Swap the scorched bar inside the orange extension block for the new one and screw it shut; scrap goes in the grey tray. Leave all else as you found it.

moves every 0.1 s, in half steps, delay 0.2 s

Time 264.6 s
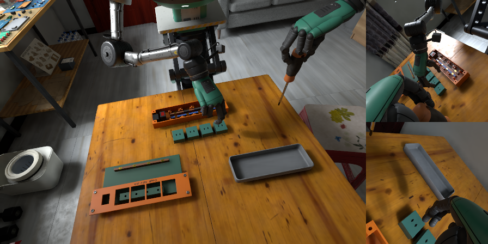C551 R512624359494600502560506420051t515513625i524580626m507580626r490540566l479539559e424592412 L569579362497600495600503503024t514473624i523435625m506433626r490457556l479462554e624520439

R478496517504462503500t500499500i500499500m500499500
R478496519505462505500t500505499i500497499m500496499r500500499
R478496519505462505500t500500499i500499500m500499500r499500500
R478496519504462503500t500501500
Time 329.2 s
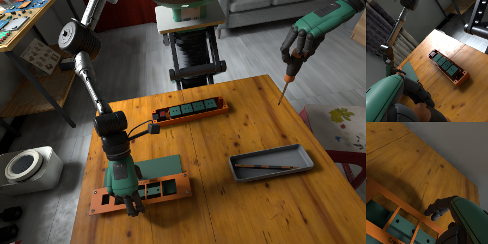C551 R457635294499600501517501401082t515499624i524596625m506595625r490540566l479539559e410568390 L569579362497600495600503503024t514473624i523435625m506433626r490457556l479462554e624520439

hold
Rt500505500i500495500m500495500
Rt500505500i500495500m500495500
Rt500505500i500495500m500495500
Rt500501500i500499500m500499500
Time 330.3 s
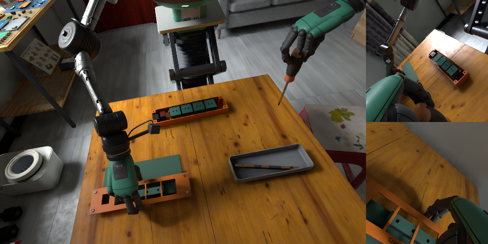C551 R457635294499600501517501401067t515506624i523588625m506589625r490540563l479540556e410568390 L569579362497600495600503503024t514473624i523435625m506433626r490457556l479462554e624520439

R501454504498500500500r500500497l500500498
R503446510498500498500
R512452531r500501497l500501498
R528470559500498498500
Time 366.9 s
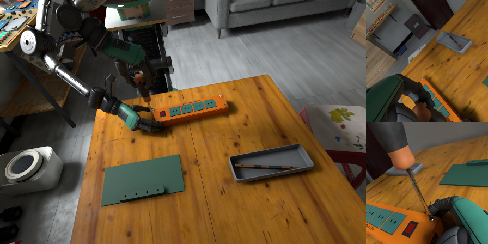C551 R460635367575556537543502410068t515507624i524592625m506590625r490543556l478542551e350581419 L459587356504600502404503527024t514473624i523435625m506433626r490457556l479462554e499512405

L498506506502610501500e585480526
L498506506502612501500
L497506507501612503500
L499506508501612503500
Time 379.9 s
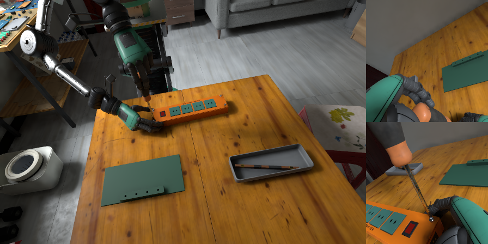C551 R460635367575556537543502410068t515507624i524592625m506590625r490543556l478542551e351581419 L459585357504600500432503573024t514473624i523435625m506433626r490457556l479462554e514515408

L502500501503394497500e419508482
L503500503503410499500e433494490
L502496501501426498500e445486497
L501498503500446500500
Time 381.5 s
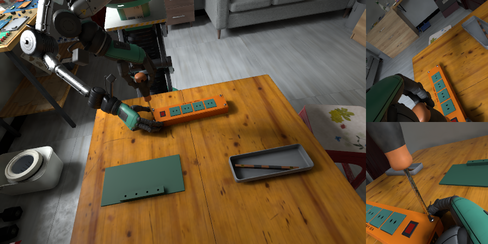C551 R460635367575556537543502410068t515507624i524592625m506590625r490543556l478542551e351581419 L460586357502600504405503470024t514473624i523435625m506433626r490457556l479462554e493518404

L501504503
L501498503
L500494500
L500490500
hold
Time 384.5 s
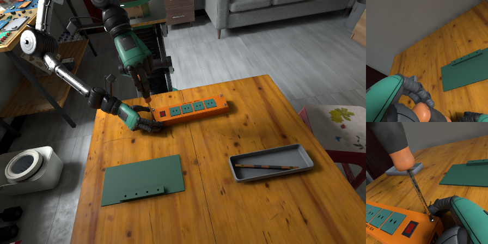C551 R460635367575556537543502410068t515507624i524592625m506590625r490543556l478542551e350581419 L459587357505600499467503594024t514473624i523435625m506433626r490457556l479462554e522504415

L502502505501600503500
L504504506501590503500e540494534
L503504503499580502500e521484523
L504502501499570502500
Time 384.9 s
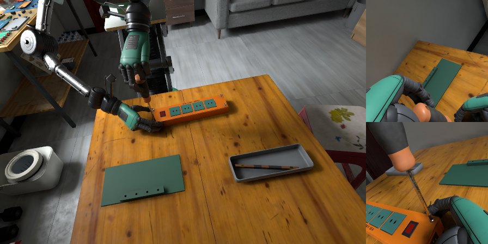C551 R460635367575556537543502410068t515507624i524592625m506590625r490543556l478542551e350581419 L459587358503600497538502592024t514473624i523435625m506433626r490457556l479462554e534503423

L504502500499562502500e527538507
L504502500501558503500e541576506
L504502501501564503500e537604500
L504502501501572503500e525614497
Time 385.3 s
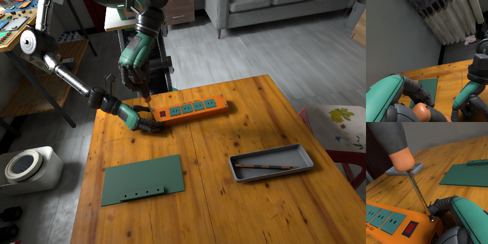C551 R460635367575556537543502410068t515507624i524592625m506590625r490543556l478542551e351581419 L459587359501600495580502560024t514473624i523435625m506433626r490457556l479462554e539509425

L504502501501580503500e504608489
L506502500502592501500
L506502500500604500500
L504502500501610503500
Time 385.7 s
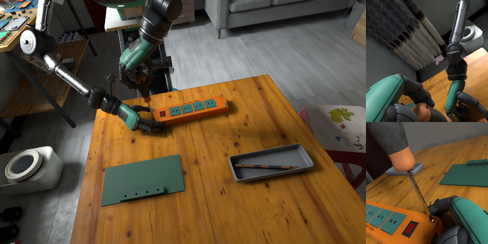C551 R460635367574556537543502410068t515507624i524592625m506590625r490543556l478542551e350581419 L460587359499600496600502509024t514473624i523435625m506433626r490457556l479462554e540528422

L503502499501612503500e410518440
L503502497502612501500
L503502497501610498500e384492445
L501502496501602498500
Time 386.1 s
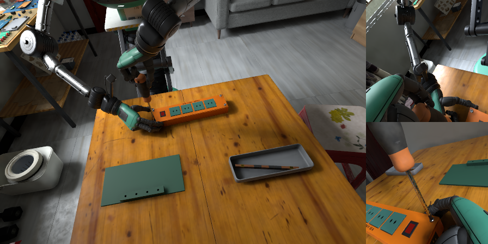C551 R460635367574556537543502410068t515507624i524592625m506590625r490543556l478542551e350581419 L461587359495600497583503445024t514473624i523435625m506433626r490457556l479462554e523533411

L501500496501588498500
L501500498501570498500e423492482
L501500498501552498500
L501494498499528497500
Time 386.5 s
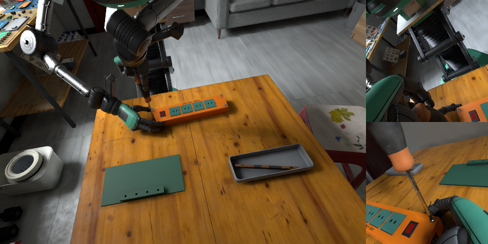C551 R460635367575556537543502410068t515507624i524592625m506590625r490543556l478542551e350581419 L461587358495600501531503405024t514473624i523435625m506433626r490457556l479462554e504532405

L500486500
L500484500498490499500
L499490502500476500500
L501498503500454500500
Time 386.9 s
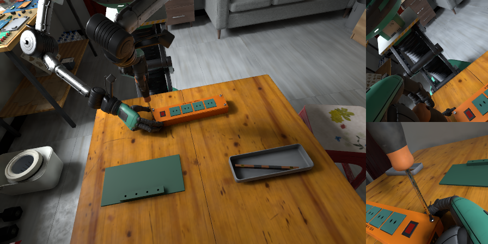C551 R460635367575556537543502410068t515507624i524592625m506590625r490543556l478542551e350581419 L461586358496600502515502401024t514473624i523435625m506433626r490457556l479462554e502530404

L500500504500432500500e571502516
L500500504500410500500
L498496506500394500500
L496498505500384500500
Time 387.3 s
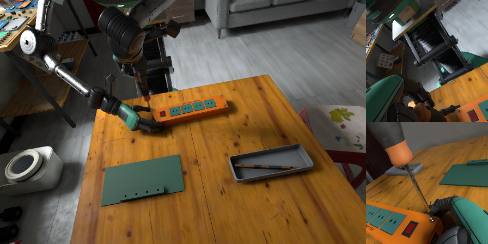C551 R460635367575556537543502410068t515507624i524592625m506590625r490543556l478542551e350581419 L461585358496600500549502413024t514473624i523435625m506433626r490457556l479462554e514531407

L496496505500382500500e608494563
L497498503499382502500
Rt502529496 L495498502499382502500e579466562
L495498502499394502500
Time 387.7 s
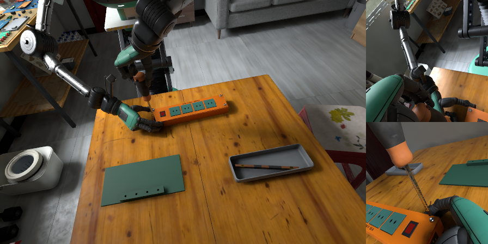C551 R460635367575556537543502410068t515507624i524592625m506590625r490543556l478542551e350581419 L461585359499600497597501474024t514473624i523435625m506433626r490457556l479462554e535530419

L494496500499408502500
L494498500497418501500
L496498500497424501500e501446509
L497498501498426499500e489444500
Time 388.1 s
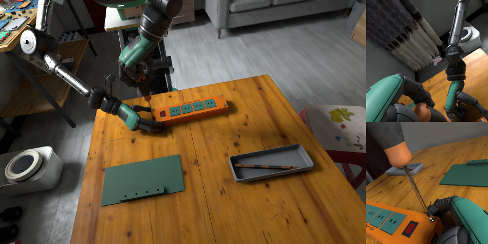C551 R460635367575556537543501410068t515507624i524592625m506590625r490543556l478542551e351581419 L460585359501600496587501550024t514473624i523435625m506433626r490457556l479462554e543521426

L496498499500426500500
L497498497500420500500
L498498495498408499500e466488471
L498496495499398497500
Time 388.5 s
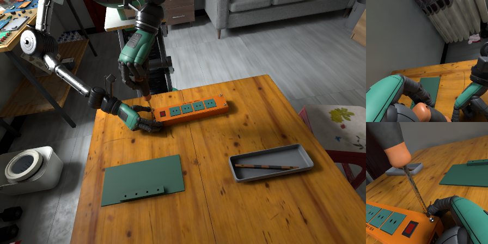C551 R460635367575556537543501410068t515507624i524592625m506590625r490543556l478542551e351581419 L459585359502600497550502587024t514473624i523435625m506433626r490457556l479462554e540514425

L498498495499390497500e427490447
L498498495501384498500
L500498494499382497500e402504443
L501500496501382496500
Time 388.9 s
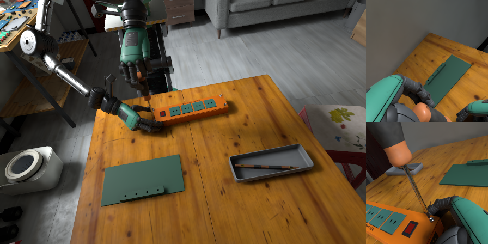C551 R460635367574556537543501410068t515507624i524592625m506590625r490543556l478542551e351581419 L459585357503600498477502597024t514473624i523435625m506433626r490457556l479462554e528513415

L501498496501382496500
L503498499501384496500e410528466
L504500501503386497500e415526474
L504498501503394499500e423512482
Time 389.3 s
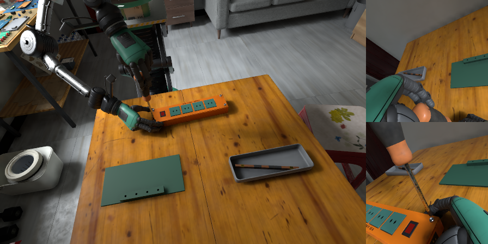C551 R460635367575556537543501410068t515507624i524592625m506590625r490543556l478542551e350581419 L460585356503600501413502550024t514473624i523435625m506433626r490457556l479462554e509517406

L504498501503408499500e435496491
L504498501501426498500e446488495
L502498501501446498500e460490499
L499498502500464500500
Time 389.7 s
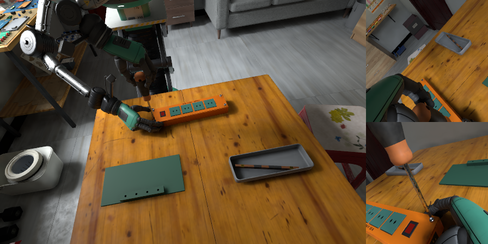C551 R460635367575556537543501410068t515507624i524592625m506590625r490543556l478542551e350581419 L460585357502600504401503486024t514473624i523435625m506433626r490457556l479462554e496517404

L499498502
hold
L500498500502500501500
hold
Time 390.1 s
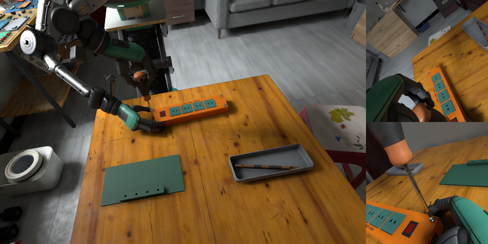C551 R460635367575556537543501410068t515507624i524592625m506590625r490543556l478542551e350581419 L460585357501600504405502470024t514473624i523435625m506433626r490457556l479462554e493517404

L499500502500500500500
hold
hold
L500504500
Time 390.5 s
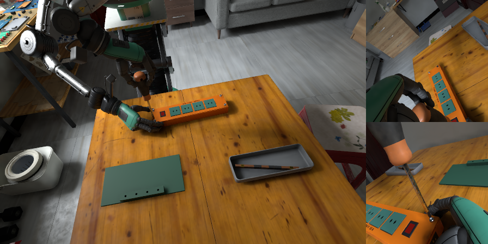C551 R460635367575556537543501410068t515507624i524592625m506590625r490543556l478542551e350581419 L460585357501600505405503470024t514473624i523435625m506433626r490457556l479462554e493518404

L500512500
L499514502
L501512503
hold
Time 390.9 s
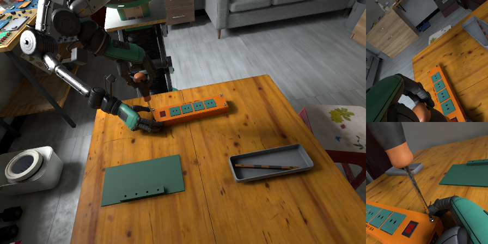C551 R460635367575556537543501410068t515507624i524592625m506590625r490543556l478542551e350581419 L460587357501600505405502470024t514473624i523435625m506433626r490457556l479462554e493519404

hold
L500504500
L500504500500498500500
hold
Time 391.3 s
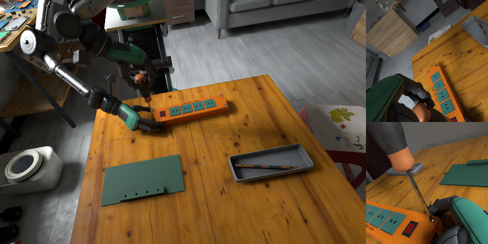C551 R460635367575556537543501410068t515507624i524592625m506590625r490543556l478542551e350581419 L460587357501600504405502470024t514473624i523435625m506433626r490457556l479462554e493519404

L500504500500500500500
L500504500500502500500
L500504500500510500500
L499504502500518500500
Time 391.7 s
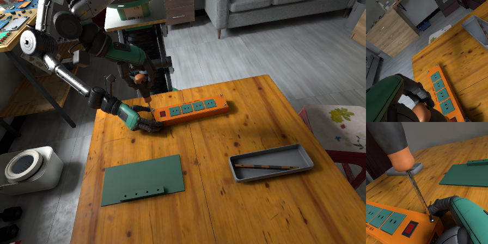C551 R460635367575556537543501410068t515507624i524592625m506590625r490543556l478542551e350581419 L460587357501600504405503470024t514473624i523435625m506433626r490457556l479462554e493519404

L499504502500532500500
L497504501500546500500
L498504499500562500500e526474506
L497506501502574501500
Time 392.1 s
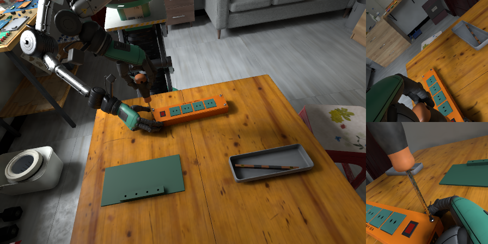C551 R460635367575556537543501410068t515507624i524592625m506590625r490543556l478542551e350581419 L460587357503600503400503495024t514473624i523435625m506433626r490457556l479462554e496517404

L497504501502588501500e548462515
L497504503499600502500
L496506505499604502500
L497506507502604501500e586494526
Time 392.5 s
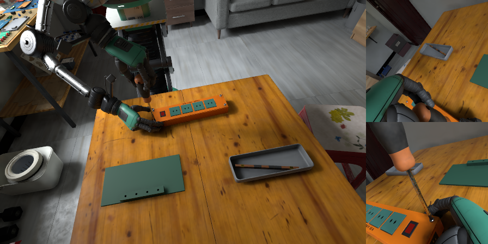C551 R460635367575556537543501410068t515507624i524592625m506590625r490543556l478542551e350581419 L459587356504600501417503555024t514473624i523435625m506433626r490457556l479462554e504509407

L498506506502604501500e589498531
L498506506499606502500
L499504508499606502500e585494545
L501504509501606503500e579498549
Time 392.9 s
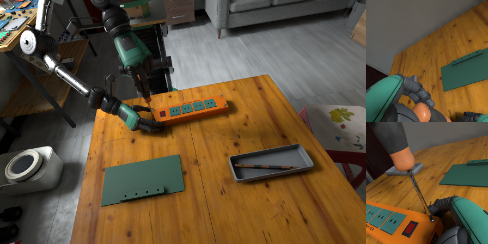C551 R460635367575556537543501410068t515507624i524592625m506590625r490543556l478542551e350581419 L458587357504600498475503597024t514473624i523435625m506433626r490457556l479462554e521508413

L501504507501606503500e571502548
L503506508499604502500
L504506506499592502500
L505504504501578503500e520500519
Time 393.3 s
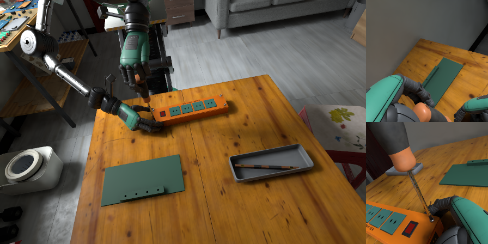C551 R460635367575556537543501410068t515507624i524592625m506590625r490543556l478542551e350581419 L459587359503600496545502589024t518473624i523435625m506434625r490457556l479462554e535507422

L504504501499562502500
L502504501499546502500
L502504501499528502500e507514503
hold
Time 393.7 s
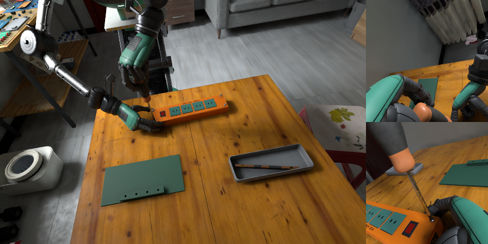C551 R460635367575556537543501410068t515507624i524592625m506590625r490543556l478542551e350581419 L459587359501600496575502566024t518473625i523434625m506434625r490457556l479462554e538508425

hold
hold
L500504500502476501500e501502498
L500504500500454500500
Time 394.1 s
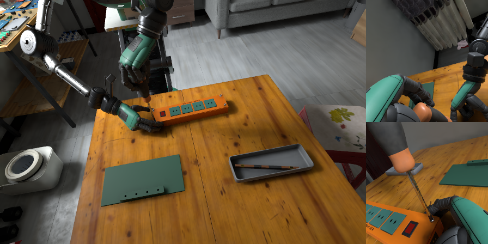C551 R460635367575556537543501410068t515507624i524592625m506590625r490543556l478542551e350581419 L459587359501600496576502565024t518473624i523434625m506434625r490457556l479462554e539508425

L498502499500460500500
L498498499500482500500
L500494500
L502488501
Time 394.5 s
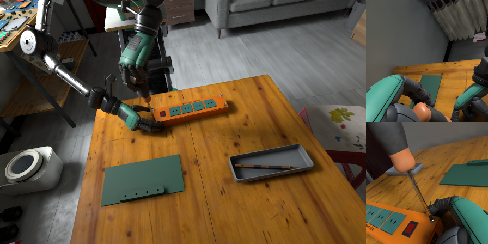C551 R460635367575556537543501410068t515507624i524592625m506590625r490543556l478542551e350581419 L459587359501600496560502580024t516473624i523435625m506433626r490457556l479462554e538507424

L501482503498510499500
L500478506500518500500
L497482507500494500500e511512504
L496486509500456500500
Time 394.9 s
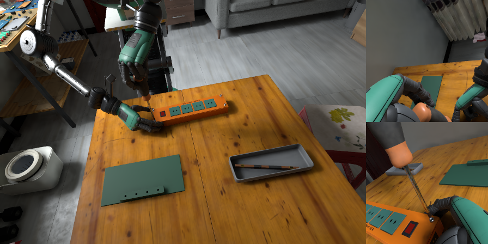C551 R460635367575556537543501410068t515507624i524592625m506590625r490543556l478542551e350581419 L459584359501600496565502576024t516473624i523435625m506433626r490457556l479462554e539506426

L496490511500424500500
L494488510498404499500
L494490510499392497500e434484454
L494492510499386497500e414482446
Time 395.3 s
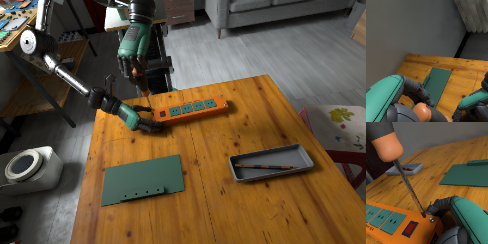C551 R460635367575556537543501410068t515507624i524592625m506590625r490543556l478542551e350581419 L458582362503600497516502599024t516473624i523435625m506433626r490457556l479462554e536507423

L496494511501386498500e405488447
L497496514501386498500e405498451
L498498516501386496500e402500458
L500498517501384496500e407508464
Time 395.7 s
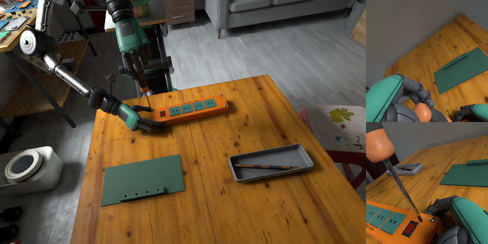C551 R460635367575556537543501410068t515507624i524592625m506590625r490543556l478542551e350581419 L458581363503600500449502586024t516473624i523435625m506433626r490457556l479462554e520505413

L500500517501386496500e419522470
L500504515501390498500e439534475
L500506515501402498500e448522483
L501508513501416498500e454502492
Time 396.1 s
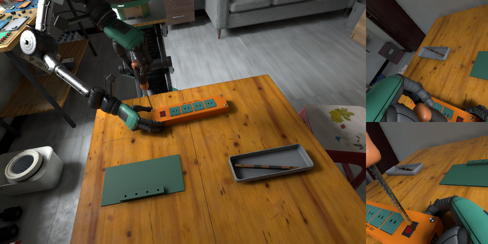C551 R460635367575556537543501410068t515507624i524592625m506590625r490543556l478542551e350581419 L458581367502600502403502524024t516473624i523435625m506433626r490457556l479462554e504508407

Rt500529496i498484500 L500508511501434498500e467502495
L501512509501452498500e481512494
L501512507502470501500e491514494
hold
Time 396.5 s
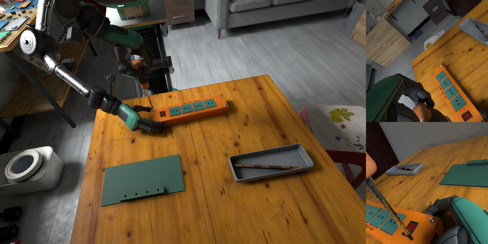C551 R461635367575556537543501410068t515507624i523592625m506590625r490543556l478542551e351581419 L458584369502600504404503473024t516473624i523435625m506433626r490457556l479462554e497510406

hold
hold
L500500500
L500506500500500500500
L499512502
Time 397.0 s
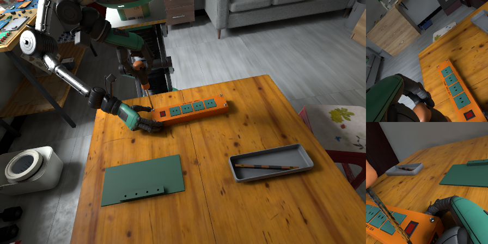C551 R460635367575556537543501410068t515507624i523592625m506590625r490543556l478542551e350581419 L458584369501600504405502470024t516473624i523435625m506433626r490457556l479462554e497511405

L497514501
L500510500
L500506500
hold
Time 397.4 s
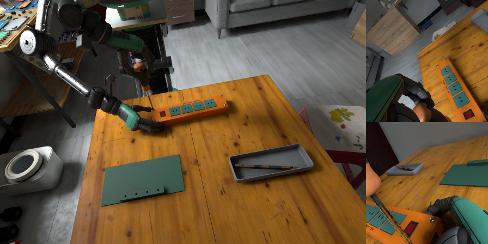C551 R460635367575556537543501410068t515507624i523592625m506590625r490543556l478542551e350581419 L458586369501600504405502470024t516473624i523435625m506433626r490457556l479462554e497512405

hold
L500504500500508500500
L500504500500520500500
L499504502500536500500
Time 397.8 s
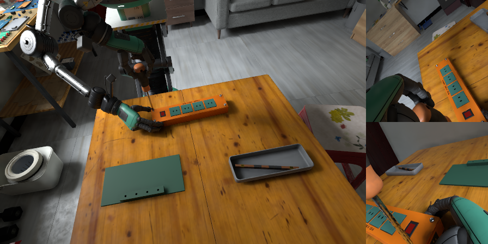C551 R460635367575556537543501410068t515507624i523592625m506590625r490543556l478542551e350581419 L458586369501600504404502471024t516473624i523435625m506433626r490457556l479462554e497512405

L499504502500550500500
L497504501500566500500e514476508
L497504501500580500500
L497504501499594502500e536464517
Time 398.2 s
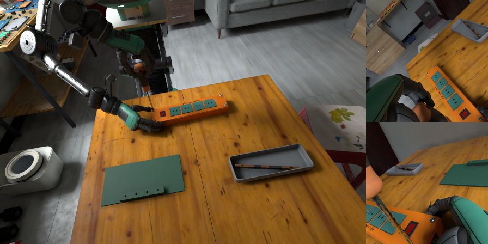C551 R460635367575556537543501410068t515507624i523592625m506590625r490543556l478542551e350581419 L457586369503600503401502511024t516473624i523435625m506433626r490457556l479462554e499509406

L499504504501604503500
L499504504502610501500e577490523
L499504504500612500500
L499504504499612502500e588490538
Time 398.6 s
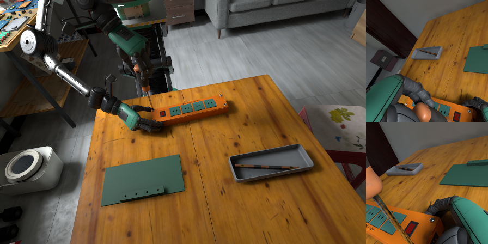C551 R460635367575556537543501410068t515507624i523592625m506590625r490543556l478542551e351581419 L457586369504600502426502567024t516473624i523435625m506433626r490457556l479462554e510503410

L500504506499612502500
L500504506499614502500e590494554
L501504507499612502500
L502504505499608502500
